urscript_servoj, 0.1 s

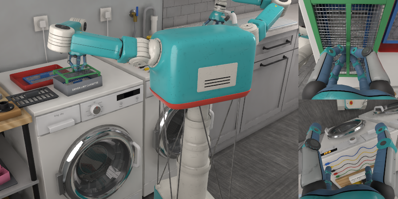R joints 98 92 -66 129 124 -85 19, 322 -265 212, 1 20 -98, 73 67 15, 126, tips 0 -72 124, 72 0 123, 0 72 123, -72 0 123. L joints 53 101 -48 115 -83 86 95, 376 475 98, 4 8 -100, 44 89 9, 9, tips 0 11 122, 11 0 123, 0 -11 122, -11 0 122. Torso joints 383. Base. Camera -1179 785 674, 82 -37 -43, -41 -91 1
servoj([1.7067, 1.5993, -1.1524, 2.2589, 2.1633, -1.4884, 0.3331]) # right
rq_move(0) # right
set_thumb([0.000, -0.072, 0.124]) # right
set_index([0.072, 0.000, 0.123]) # right
set_middle([0.000, 0.072, 0.123]) # right
set_ring([-0.072, 0.000, 0.123]) # right
servoj([0.9255, 1.7619, -0.8358, 2.0157, -1.4482, 1.5007, 1.6589]) # left
rq_move(238) # left
set_thumb([0.000, 0.011, 0.122]) # left
set_index([0.011, 0.000, 0.123]) # left
set_middle([0.000, -0.011, 0.122]) # left
set_ring([-0.011, 0.000, 0.122]) # left
set_torso([0.383])
set_base([0.000, 0.000, 0.0000])

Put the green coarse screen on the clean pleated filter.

set_ring([-0.072, 0.000, 0.124]) # right
servoj([0.9122, 1.7604, -0.8401, 2.0169, -1.4488, 1.4767, 1.6497]) # left
rq_move(255) # left
set_thumb([0.000, -0.008, 0.111]) # left
set_index([-0.017, 0.000, 0.103]) # left
set_middle([0.001, 0.014, 0.105]) # left
set_ring([0.015, 0.000, 0.104]) # left
set_base([0.000, 0.000, -0.0003])
